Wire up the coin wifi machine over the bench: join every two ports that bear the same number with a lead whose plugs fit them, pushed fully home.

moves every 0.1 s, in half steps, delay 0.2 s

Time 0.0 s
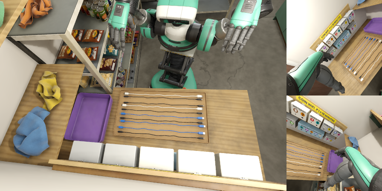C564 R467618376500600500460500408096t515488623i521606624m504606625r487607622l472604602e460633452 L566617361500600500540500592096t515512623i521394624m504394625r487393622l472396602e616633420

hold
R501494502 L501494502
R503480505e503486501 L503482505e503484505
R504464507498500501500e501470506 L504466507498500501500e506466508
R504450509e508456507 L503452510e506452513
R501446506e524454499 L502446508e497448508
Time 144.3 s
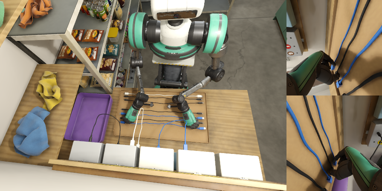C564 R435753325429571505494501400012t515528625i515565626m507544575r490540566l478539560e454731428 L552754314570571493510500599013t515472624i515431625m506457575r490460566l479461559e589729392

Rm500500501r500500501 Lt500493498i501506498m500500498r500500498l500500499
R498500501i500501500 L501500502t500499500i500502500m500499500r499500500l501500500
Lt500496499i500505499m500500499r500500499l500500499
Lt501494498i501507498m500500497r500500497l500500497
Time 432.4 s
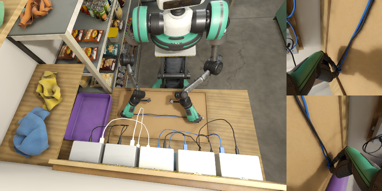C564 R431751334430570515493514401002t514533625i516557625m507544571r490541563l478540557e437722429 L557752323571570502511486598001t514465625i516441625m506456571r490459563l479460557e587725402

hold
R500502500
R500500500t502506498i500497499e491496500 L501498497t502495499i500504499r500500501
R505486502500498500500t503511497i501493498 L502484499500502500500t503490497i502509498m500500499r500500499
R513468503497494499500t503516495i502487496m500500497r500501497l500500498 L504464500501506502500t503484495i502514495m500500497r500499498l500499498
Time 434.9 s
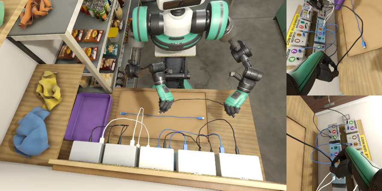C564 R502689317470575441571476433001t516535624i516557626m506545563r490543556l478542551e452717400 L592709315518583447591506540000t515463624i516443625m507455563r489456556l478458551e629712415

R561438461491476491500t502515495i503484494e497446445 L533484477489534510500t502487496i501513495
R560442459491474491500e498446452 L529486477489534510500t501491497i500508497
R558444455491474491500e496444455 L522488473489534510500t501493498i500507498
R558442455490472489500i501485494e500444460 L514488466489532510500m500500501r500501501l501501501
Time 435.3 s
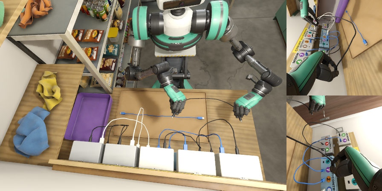C564 R517675309486573433580469449000t515536624i517557626m506545563r490543556l478542551e455706388 L599705310497579439597516516000t515463624i517442625m507455563r489456556l477458551e630709413

R558442451490470489500e499440462 L498492456490528507500
R560444446488468490500e503438465 L477494444494522505500
R552454443488470490500e498436470 L455498431497512504500
R542468441490472489500e495440476 L439502421498504501500
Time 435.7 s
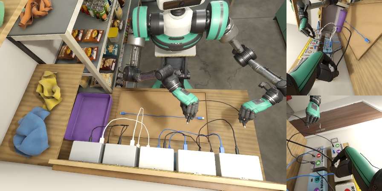C564 R531662299505568427587461469000t515536624i516557626m506545563r490543556l478542551e455694378 L600703302478574436597522493000t515464624i516442626m507455564r490457556l478459551e629706404

R522490440491478491500e494454483 L431502418t501491498i501510497
R504510440495484494500e500476491 L430500421t502490497i502511496
R489530443498490496500 L435500427t502488496i502512495m500500499
R481540449 L443500435t502486495i502514495r500499499
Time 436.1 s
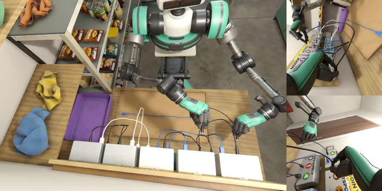C564 R539657286522563425588455487000t515536624i516556626m506545563r490543556l478542551e455681373 L587703285475573437597523489000t515464625i516442626m507455564r490458557l478459552e621702388

R481538462 L457502450t502484495i503515495l500499499
R488526475497500499500t502511496i502490496 L470500466t502484494i503515494
R494512487t502507498i501494498 L485500483i503516494
Rl500500501 Lt501489497i501511496
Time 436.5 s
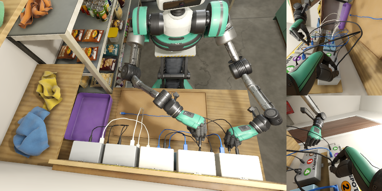C564 R536664276525563426588454490000t515536624i516557626m506545563r490543556l478542551e456681372 L576704273475573437597523489000t516463624i517442626m507455563r490457556l478458551e612696377

Rm500500501r500499501 Lt501493498i500507498
Lr500500501l501501501
Lm500500501r500501501
hold
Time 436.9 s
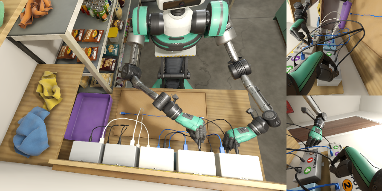C564 R536665275525562425588453491001t516535624i516557626m506545563r490543557l478542551e457681372 L575704271476573436597523489000t516464625i516442626m507455563r490457556l478458551e610695375

hold
hold
hold
R498500496503494501500 L491506500501500502500
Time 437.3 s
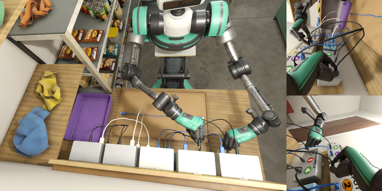C564 R536665275525562425588453491001t516535624i516557626m506545564r490542557l478542552e457681372 L575704271476573436597523489000t516464625i516442626m507455564r490458557l478459552e610695375

R497498495504488500500 L483514497
R496498493504488498500 L481516498
R498500492502490499500 L486512498498500501500
R498498492502492499500 L489506496
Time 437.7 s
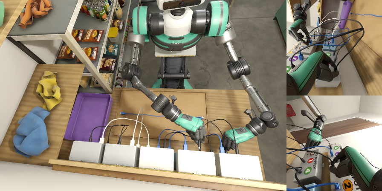C564 R536665275529563428588453494001t516535624i516557626m506545564r490542557l478542552e457680372 L573706271475573437597524489000t516464625i516442626m507455564r490458557l478459552e609696375

R500496496 L494504496
hold
R500500500
hold
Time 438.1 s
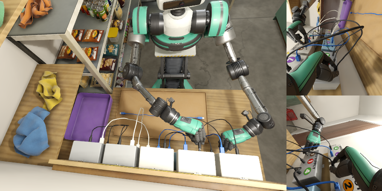C564 R536665273532564430588453498001t516535624i516557626m506545564r490542557l478542552e459679371 L571707270475573436597524489000t516464625i516442626m507455564r490458557l478459552e607697375

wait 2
R499500498t500507498m500499501
R498500496498502501500 L501498497t500494498m500500501r500500501
R497500495t501506498r500500501l501499501 L500498496l501500501
R498500492i501494498 L499500494
R499500489m500500501 L498500492i501506498m500500501
